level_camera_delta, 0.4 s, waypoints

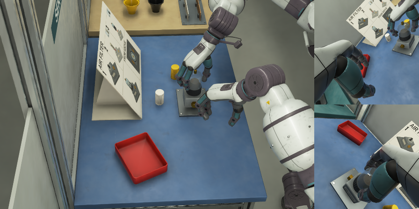R 158 1155 1266, 1 100 0, -87 0 -49, 61, tips 22 17 153, 30 98 155, 6 98 155. L 210 1040 976, 0 100 -1, 88 -1 -47, 60, tips 21 -17 153, 30 -98 155, 6 -98 154. Camera 2126, 1 71 70, 100 -1 0

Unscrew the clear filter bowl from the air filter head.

R496500499501595500500t500501500i500499500m500500500 L499500500500500500501t499500500i500500500m500500500
